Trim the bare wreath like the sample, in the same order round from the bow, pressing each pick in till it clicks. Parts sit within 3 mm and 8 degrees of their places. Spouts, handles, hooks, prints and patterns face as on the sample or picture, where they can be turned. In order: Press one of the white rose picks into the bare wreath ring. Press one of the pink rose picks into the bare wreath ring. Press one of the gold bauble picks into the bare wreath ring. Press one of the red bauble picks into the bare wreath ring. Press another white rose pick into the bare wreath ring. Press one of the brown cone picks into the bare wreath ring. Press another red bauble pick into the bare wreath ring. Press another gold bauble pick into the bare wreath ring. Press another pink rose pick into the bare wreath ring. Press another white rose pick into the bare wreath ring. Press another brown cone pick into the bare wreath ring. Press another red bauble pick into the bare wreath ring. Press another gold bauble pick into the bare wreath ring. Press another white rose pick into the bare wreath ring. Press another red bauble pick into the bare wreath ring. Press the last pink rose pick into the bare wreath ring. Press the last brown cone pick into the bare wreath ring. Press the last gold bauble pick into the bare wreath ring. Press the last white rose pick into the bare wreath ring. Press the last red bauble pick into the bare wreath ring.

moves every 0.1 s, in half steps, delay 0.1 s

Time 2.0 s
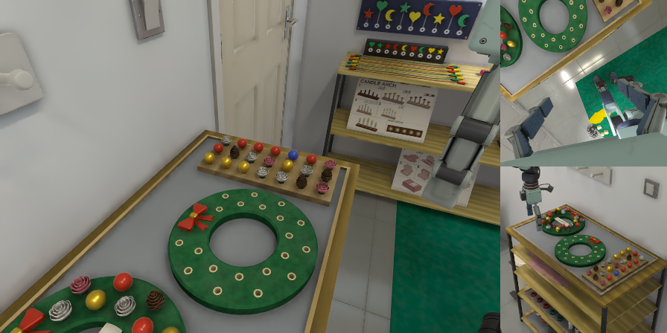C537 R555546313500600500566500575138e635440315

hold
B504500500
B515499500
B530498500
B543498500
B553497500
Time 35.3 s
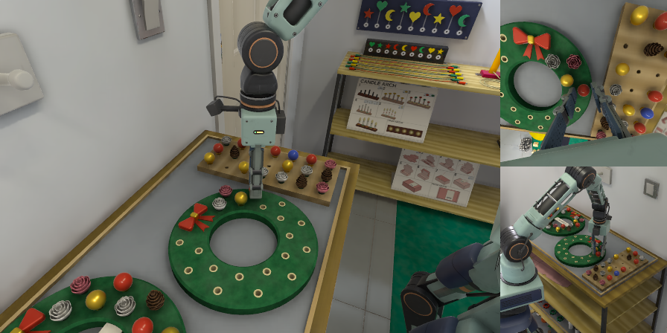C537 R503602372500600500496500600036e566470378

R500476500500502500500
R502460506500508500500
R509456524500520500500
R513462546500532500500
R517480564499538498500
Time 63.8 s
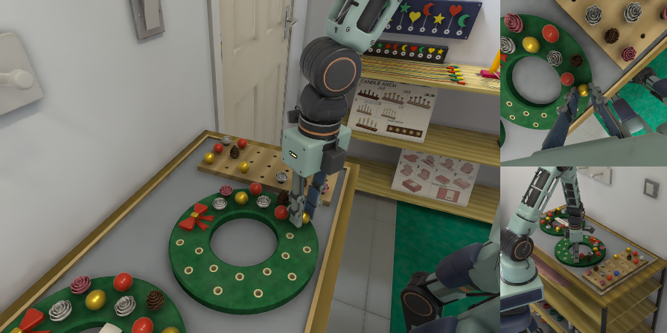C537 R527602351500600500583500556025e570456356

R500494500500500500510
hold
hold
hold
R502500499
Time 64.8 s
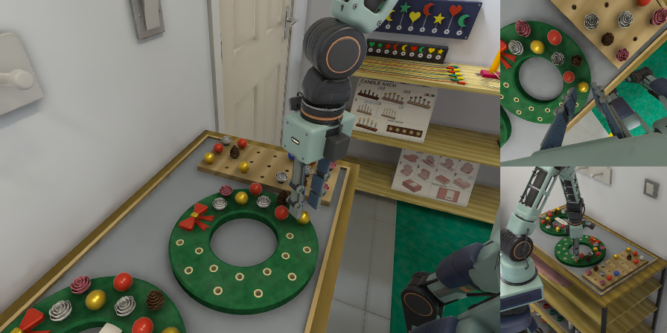C537 R528595353500600500583500556035e576451357

R539490567500510500500
R541502572500512500500
R541506570500512500500
R537506559500512500500e521500528
R527506543500510500500e515502522
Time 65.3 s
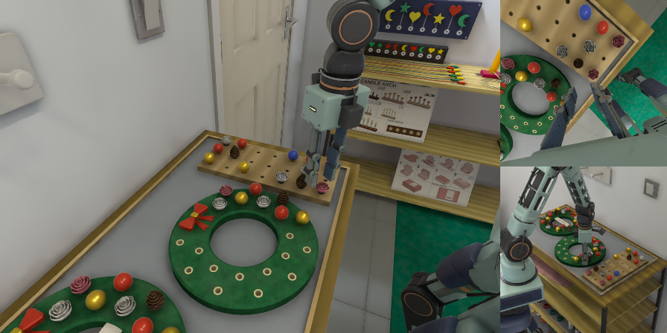C537 R538592370500600500589500546035e585448363

R513504525502506499500e504502511
Re499502503
hold
R500500500
hold
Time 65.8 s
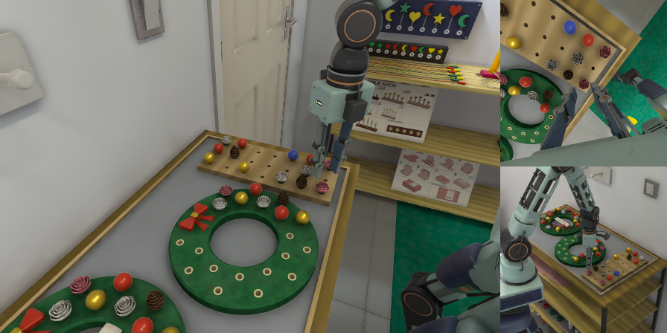C537 R541593376500600500591500542035e587448366

hold
R500520500
R500540500
R500548500
R500542500
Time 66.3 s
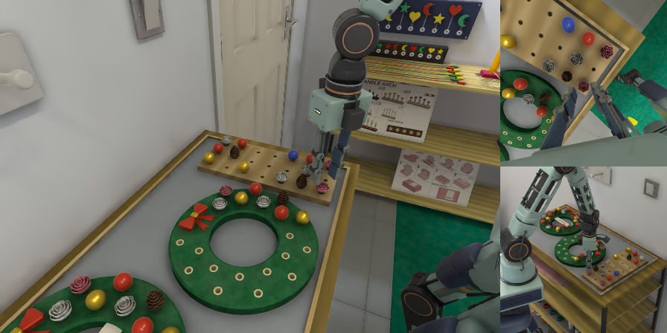C537 R541598377500600500591500542035e584450367

R500530500
R500516500500502500500
R500506500
R500502500500500500500
R500500500
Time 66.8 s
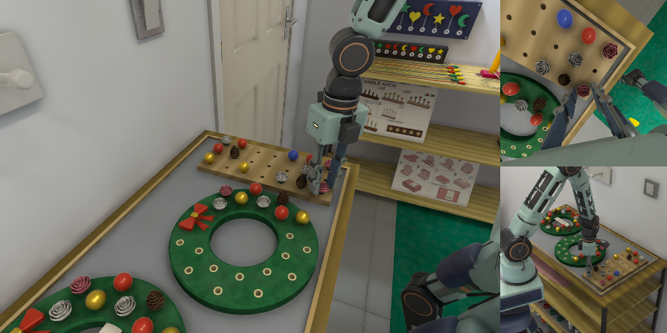C537 R542604376500600500591500541035e579454369

R500500500500500500482
hold
hold
hold
hold
hold
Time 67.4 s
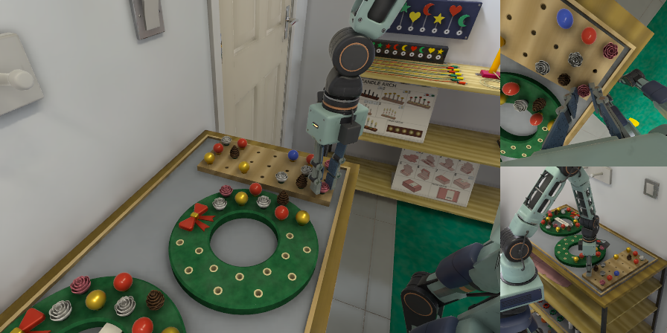C537 R542604376500600500591500541027e579454369

R500488500
R500470500
R495448493500506500500
R489432483500516500500
R475438462500522500500
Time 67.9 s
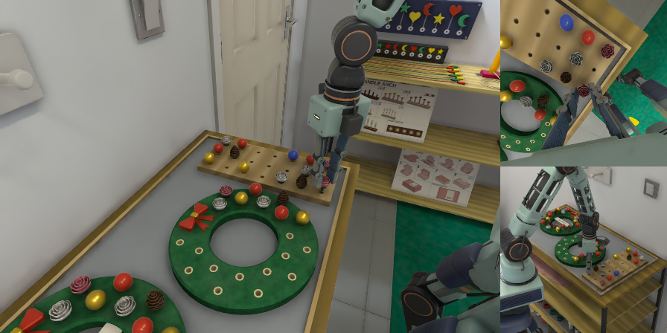C537 R541598376500600500592500539026e583451367

R460462438499524498500
R446484422499526498500
R443496414498526501500
R444500416499526503500
R448500421499524503500
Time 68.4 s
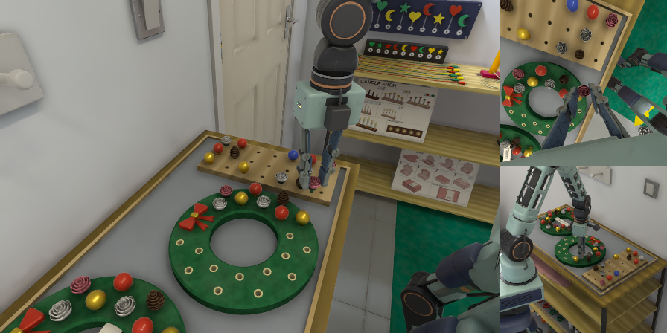C537 R530588359501600500598499518026e582448355

R456502431498524501500
R466502449500526500500
R479500472500520500500
R491500488
R499500498
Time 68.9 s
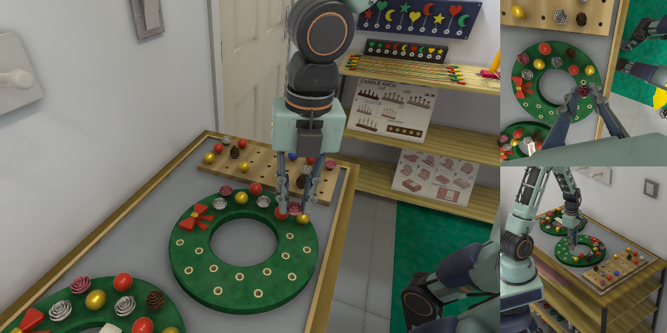C537 R520589343501600501600499495026e575450347

hold
hold
R501520502
R501540502e474520512
R501550502
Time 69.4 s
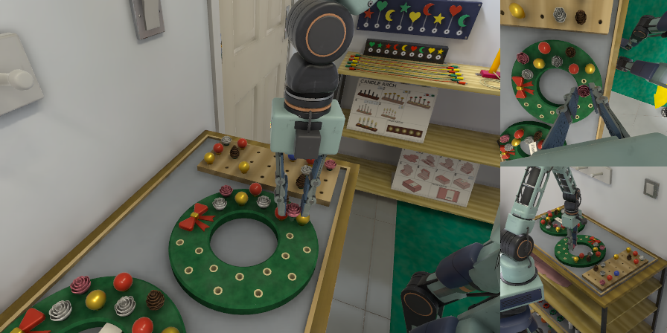C537 R520590343500600500600500495026e574451347

R503546501
R502536499
R500526500
R498524501
R500524500
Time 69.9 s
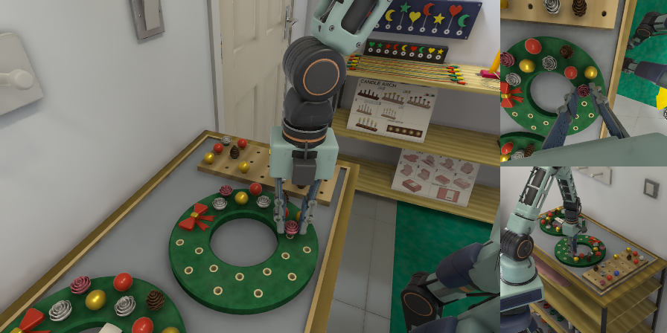C537 R520601343501600500600500495026e567457348

R500524500
R500528500
R500530500
hold
hold
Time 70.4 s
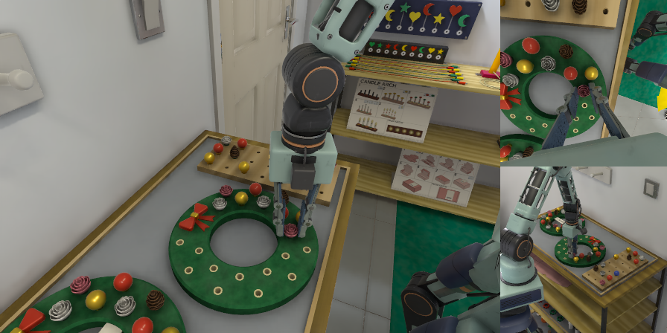C537 R520603343500600500600500495026e565458348

R500512500
R500496500
R502492499
hold
hold
R500492500
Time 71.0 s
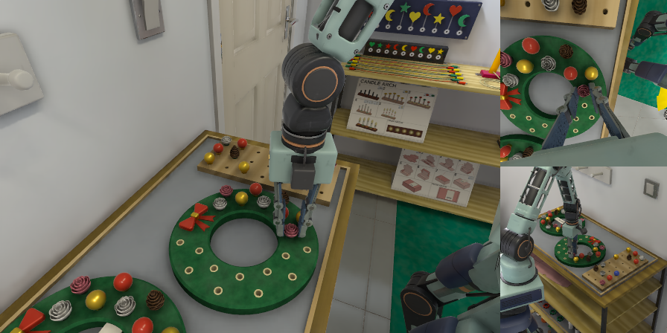C537 R520603343501600500600499495026e566458348

R500492500501500502510
R500492500501500502509
hold
hold
R500500500
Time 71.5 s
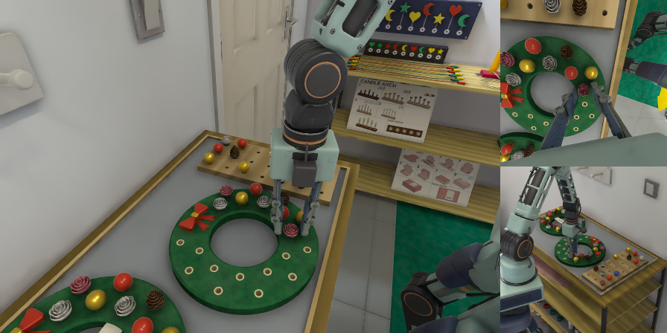C537 R520601343500600501600500495036e567457347

R500482500
R502462506
R510454528500492500500
R517458553499484498500
R523474575497482499500
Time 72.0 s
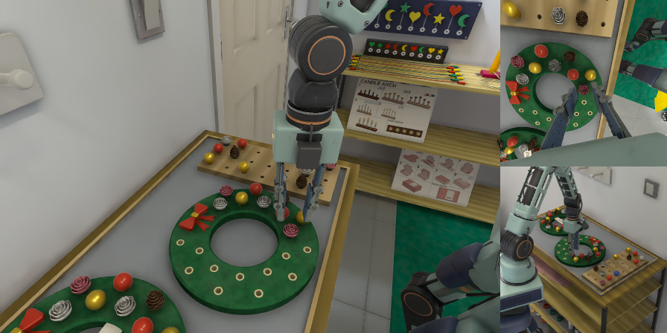C537 R521594347500600501600500499036e572453349

R526492582500482500500
R527500586500480500500
R527500584500480500500
R528502588500482500500
R527504586502482499500
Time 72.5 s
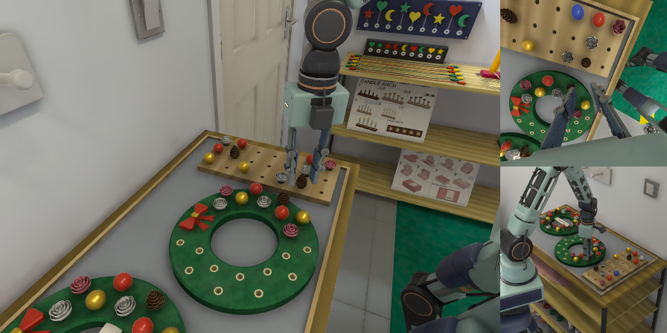C537 R528591370500600500599501517036e580450360

R527504586502480499500e521508550
R526504582502480499500
R523506568500482500500
R515506546500482500500
R506502523
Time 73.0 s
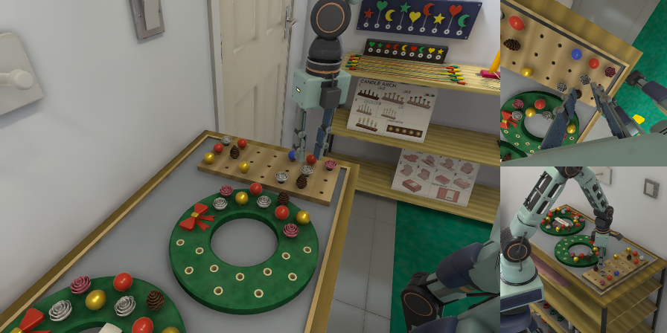C537 R535593390500600499594501534036e585452373

hold
R500500500502500499500
hold
R500504500
R499520498
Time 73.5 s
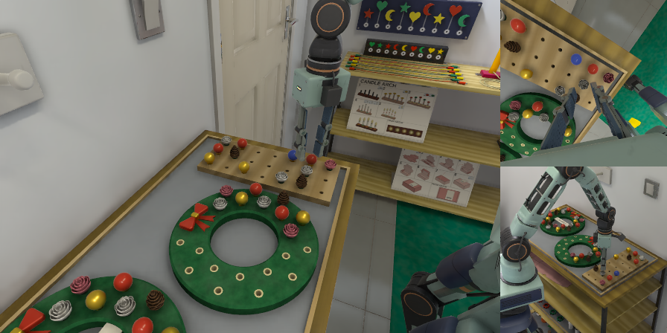C537 R535593392500600500593500537036e586453374

R499538498
R500546500
R500542500
R500530500
R500516500500500500500
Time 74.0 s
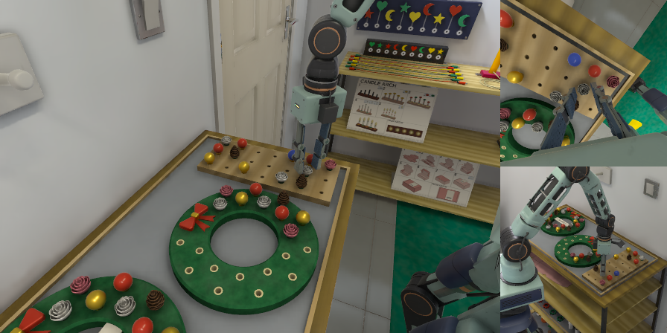C537 R535603392500600500593500537036e580458377

R502506499
R500502500
hold
R500500500500500500481
hold
hold
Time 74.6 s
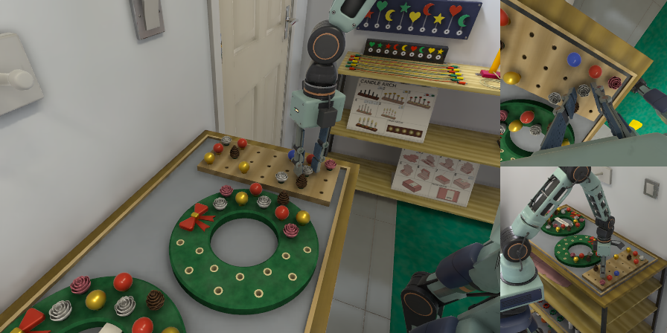C537 R535604392500600500593500537034e579459378

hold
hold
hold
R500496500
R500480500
